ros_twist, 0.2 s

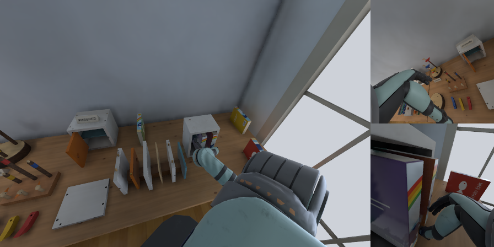R 271 -474 837, 50 -28 -82, -50 -87 -1, 38, tips 13 14 104, 17 64 105, 4 65 105. L 484 284 1242, 0 0 -100, -100 0 0, 81, tips 13 10 103, 18 -89 104, 3 -90 105. Base. Head -45 40. Camera 89 -60 1431, 50 -54 -68, -70 -71 5

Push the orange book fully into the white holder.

right_twist: {linear: {x: -0.005, y: -0.010, z: -0.001}, angular: {x: 0.00, y: 0.00, z: 0.00}}
right_gripper: {position: 0.037}
right_thumb: {thumb_x: 0.000, thumb_y: 0.000, thumb_z: 0.000}
right_index: {index_x: 0.000, index_y: 0.000, index_z: 0.000}
right_middle: {middle_x: 0.000, middle_y: 0.000, middle_z: 0.000}
left_twist: {linear: {x: -0.001, y: 0.002, z: 0.000}, angular: {x: 0.00, y: 0.00, z: 0.00}}
left_gripper: {position: 0.081}
left_thumb: {thumb_x: 0.000, thumb_y: 0.000, thumb_z: 0.000}
left_index: {index_x: 0.000, index_y: 0.000, index_z: 0.000}
left_middle: {middle_x: 0.000, middle_y: 0.000, middle_z: 0.000}
cmd_vel: {linear: {x: 0.000, y: 0.000}, angular: {z: 0.00}}
head: {pan: 0.00, tilt: 0.00}
